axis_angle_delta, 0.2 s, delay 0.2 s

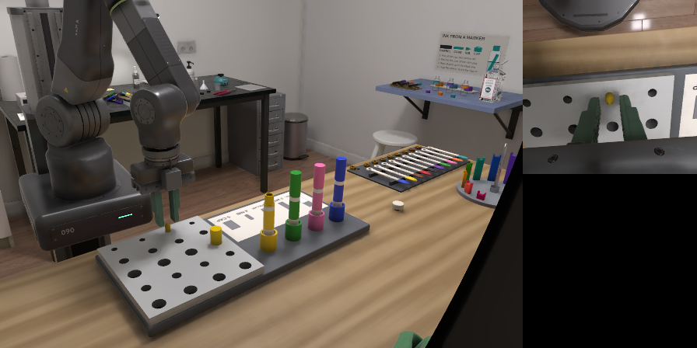R 363 88 66, 0 0 -100, -6 100 0, 22. Camera 1061 -174 464, -75 53 -39, 57 82 1

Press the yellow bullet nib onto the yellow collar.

position: 0.0 0.0 -1.6; rotation: -0.69 -0.69 -0.22 0.1
